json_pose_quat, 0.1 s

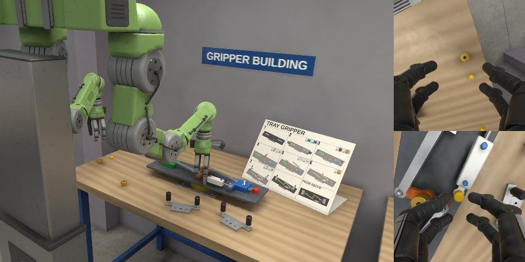R 505 -150 954, 0 0 -100, -90 -44 0, 24, tips 18 -19 147, 18 21 146, -18 19 146, -18 -19 147. L 428 400 1010, 0 0 -100, 39 92 0, 66, tips 18 41 147, 18 -41 147, -18 -41 147, -18 41 147. Base. Camera -524 -773 1534, 80 51 -32, 55 -84 4
{"right": {"position": [0.505, -0.150, 0.954], "rotation": [0.001, -0.850, 0.527, 0.001], "gripper": 0.024, "thumb": [0.018, -0.019, 0.147], "index": [0.018, 0.021, 0.146], "middle": [-0.018, 0.019, 0.146], "ring": [-0.018, -0.019, 0.147]}, "left": {"position": [0.428, 0.400, 1.010], "rotation": [0.001, 0.199, 0.980, 0.001], "gripper": 0.066, "thumb": [0.018, 0.041, 0.147], "index": [0.018, -0.041, 0.147], "middle": [-0.018, -0.041, 0.147], "ring": [-0.018, 0.041, 0.147]}, "base": [0.000, 0.000, 0.000]}

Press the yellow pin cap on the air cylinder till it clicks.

{"right": {"position": [0.499, -0.153, 0.963], "rotation": [0.000, -0.852, 0.524, 0.002], "gripper": 0.022, "index": [0.018, 0.020, 0.146]}, "left": {"rotation": [0.000, 0.199, 0.980, 0.001], "gripper": 0.067, "index": [0.018, -0.042, 0.147], "middle": [-0.018, -0.042, 0.147]}}
